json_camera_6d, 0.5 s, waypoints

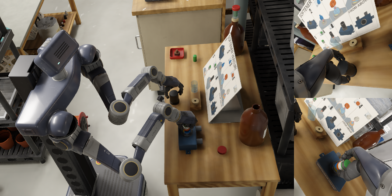R 196 141 1690, 13 67 73, 92 -35 16, 26, tips 15 24 124, 25 65 125, 6 66 125, -10 43 56, -22 42 51. L 150 -20 1899, 13 66 74, -93 34 -14, 56, tips 15 -11 125, 24 -82 125, 6 -82 125, -10 -40 66, -22 -39 60. Base. Camera 1462, -13 -67 -74
{"right": {"position": [0.196, 0.141, 1.690], "rotation": [-0.366, -0.656, 0.660, 0.921, -0.355, 0.158], "gripper": 0.026, "thumb": [0.015, 0.024, 0.124], "index": [0.025, 0.065, 0.125], "middle": [0.006, 0.066, 0.125], "ring": [-0.010, 0.043, 0.056], "little": [-0.022, 0.042, 0.051]}, "left": {"position": [0.150, -0.020, 1.899], "rotation": [0.341, 0.667, -0.662, -0.931, 0.337, -0.141], "gripper": 0.056, "thumb": [0.015, -0.011, 0.125], "index": [0.024, -0.082, 0.125], "middle": [0.006, -0.082, 0.125], "ring": [-0.010, -0.040, 0.066], "little": [-0.022, -0.039, 0.060]}, "base": [0.000, 0.000, 0.000]}

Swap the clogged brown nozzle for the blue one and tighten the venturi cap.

{"right": {"position": [0.197, 0.147, 1.697], "rotation": [-0.366, -0.656, 0.660, 0.921, -0.355, 0.157], "gripper": 0.011, "thumb": [0.016, 0.040, 0.120], "index": [0.023, 0.056, 0.123], "middle": [0.006, 0.059, 0.122], "ring": [-0.011, 0.044, 0.055], "little": [-0.022, 0.041, 0.051]}, "left": {"position": [0.150, -0.020, 1.899], "rotation": [0.341, 0.667, -0.662, -0.931, 0.337, -0.140], "gripper": 0.041, "thumb": [0.015, -0.018, 0.125], "index": [0.024, -0.072, 0.125], "middle": [0.006, -0.073, 0.125], "ring": [-0.010, -0.040, 0.066], "little": [-0.021, -0.039, 0.060]}, "base": [0.000, 0.000, 0.000]}
